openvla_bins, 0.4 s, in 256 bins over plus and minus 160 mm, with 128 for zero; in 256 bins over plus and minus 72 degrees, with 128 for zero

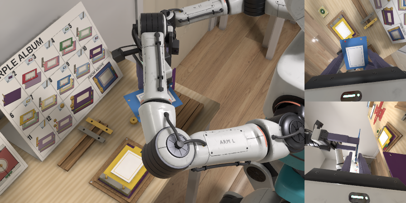R 29 -59 1196, -6 77 -63, 0 63 78, 24. L -2 -8 1151, 0 62 78, -46 -69 55, 99. Base. Camera 1915, 0 -63 -77

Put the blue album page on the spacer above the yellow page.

143 118 144 143 117 129 48 103 187 134 127 113 109 179 128 128 128
